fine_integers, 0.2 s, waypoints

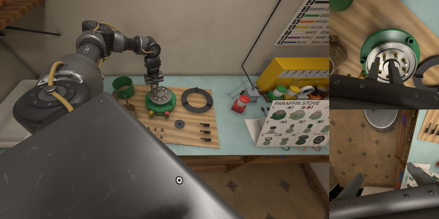R 375 -274 444, 0 0 -100, 48 88 0, 110. L 493 510 147, 0 0 -100, 87 -49 0, 22. Base. Head 43 56. Camera 103 50 780, 41 39 -83, 69 -73 0
37523,-27423,44388,7800,30420,-60,11000,49318,50957,14697,-27131,-15827,-63,2215,0,0,0,7585,9703

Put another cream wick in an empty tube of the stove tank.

37485,-27432,44396,7798,30417,-53,11000,48099,49796,16678,-27061,-15945,-60,2215,-17,2,-1,7583,9703
